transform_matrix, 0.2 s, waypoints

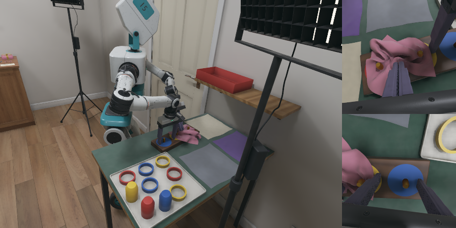R 273 -356 43, -4 7 -100, -86 -51 0, 90. L 377 -247 49, 29 -53 -79, -88 -48 0, 2. Base. Camera 150 -1281 723, 13 87 -48, 99 -10 8
right matrix: 0.509 -0.860 -0.040 0.273 -0.857 -0.510 0.067 -0.356 -0.078 0.000 -0.997 0.043; gripper: 0.090
left matrix: 0.377 -0.880 0.290 0.377 -0.699 -0.476 -0.534 -0.247 0.608 -0.002 -0.794 0.049; gripper: 0.002
base: 0.000 0.000 0.000

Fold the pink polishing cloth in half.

right matrix: 0.508 -0.860 -0.047 0.273 -0.856 -0.510 0.082 -0.356 -0.094 -0.001 -0.996 0.028; gripper: 0.091
left matrix: 0.332 -0.909 0.253 0.380 -0.727 -0.417 -0.546 -0.228 0.601 -0.003 -0.799 0.053; gripper: 0.000
